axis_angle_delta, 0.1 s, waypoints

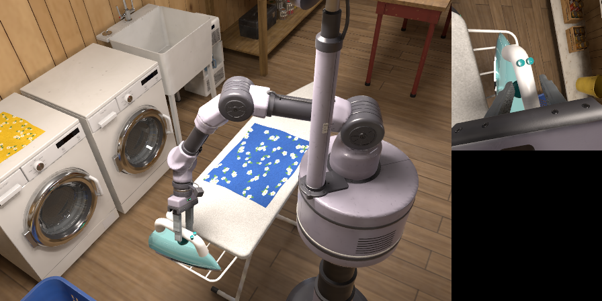R 96 549 984, -45 18 -87, -64 62 46, 52. Camera -761 487 2137, 72 -10 -68, -21 -97 -8

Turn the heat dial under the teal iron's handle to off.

position: -0.6 0.1 -0.1; rotation: 0.59 0.81 0.00 4.6
